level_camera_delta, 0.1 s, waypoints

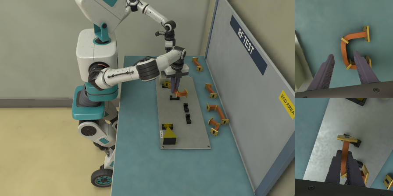R 171 913 1086, 0 100 1, 96 0 27, 12. L 159 950 1476, 0 100 0, 7 -1 100, 48. Base. Camera 1019, 1 67 74, 100 -1 0

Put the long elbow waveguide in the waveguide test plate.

R510508486500522500488 L500500500499499500500
